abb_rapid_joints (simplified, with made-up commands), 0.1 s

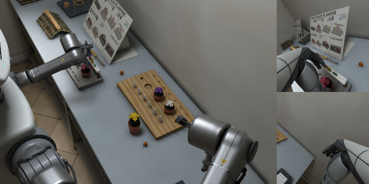R joints -1 101 23 105 -85 73 -160, 495 -458 515, 0 0 -100, 100 0 0, 104, tips 9 -10 133, 25 112 135, 7 113 135, -11 113 131. L joints 11 34 -8 108 4 -89 75, 598 464 161, 17 -10 -98, -56 -83 -1, 63, tips 12 -11 134, 25 -91 135, 7 -91 135, -11 -43 71. Torso joints 893. Base. Camera -14 -723 1327, 43 53 -73, 79 -61 2
T_ROB_R: MoveAbsJ [-0.8,100.9,22.7,105.2,-85.4,72.8,-160.2], v10, fine, tool0;
T_ROB_R: g_MoveTo 103.7;
T_ROB_R: Set_thumb [8.8,-10.0,133.1];
T_ROB_R: Set_index [24.9,112.2,134.9];
T_ROB_R: Set_middle [6.5,112.7,135.3];
T_ROB_R: Set_ring [-11.4,113.1,131.4];
T_ROB_L: MoveAbsJ [10.9,33.9,-8.3,107.9,3.6,-89.4,74.6], v10, fine, tool0;
T_ROB_L: g_MoveTo 63.3;
T_ROB_L: Set_thumb [12.1,-11.1,133.6];
T_ROB_L: Set_index [25.3,-90.7,135.5];
T_ROB_L: Set_middle [7.1,-90.6,134.9];
T_ROB_L: Set_ring [-10.7,-43.5,71.0];
Set_torso [892.6];
Set_base [0.0,0.0,0.0];

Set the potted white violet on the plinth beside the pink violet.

T_ROB_L: MoveAbsJ [15.0,31.6,-12.3,107.8,2.6,-92.1,74.2], v300, fine, tool0;
T_ROB_L: g_MoveTo 63.5;
T_ROB_L: Set_thumb [12.3,-11.1,133.7];
T_ROB_L: Set_index [25.3,-90.8,135.5];
T_ROB_L: Set_middle [7.1,-90.7,135.0];
T_ROB_L: Set_ring [-10.7,-43.5,71.1];
Set_base [0.1,0.0,0.0];
